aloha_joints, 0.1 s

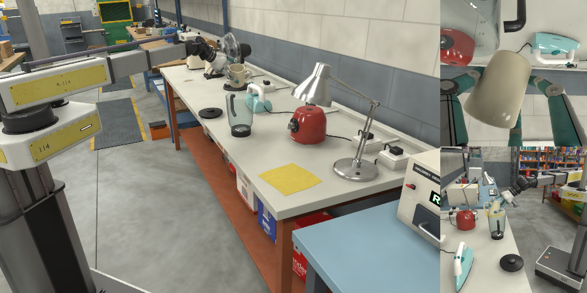R joints -77 159 194 -31 -48 -20, 349 914 1188, 52 57 -64, -45 82 36, 69, tips 0 -61 145, 25 22 151, -25 22 151. Torso joints 867. Camera 1034 -578 1590, -43 79 -44, 89 44 -7
[-1.352, 0.159, 0.194, -0.535, -0.843, -0.352, 0.49, 0.000, -0.061, 0.145, 0.025, 0.022, 0.151, -0.025, 0.022, 0.151, 0.867]

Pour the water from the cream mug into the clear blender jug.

[-1.347, 0.161, 0.196, -0.534, -0.844, -0.089, 0.38, 0.000, -0.031, 0.142, 0.016, 0.007, 0.148, -0.016, 0.007, 0.148, 0.867]
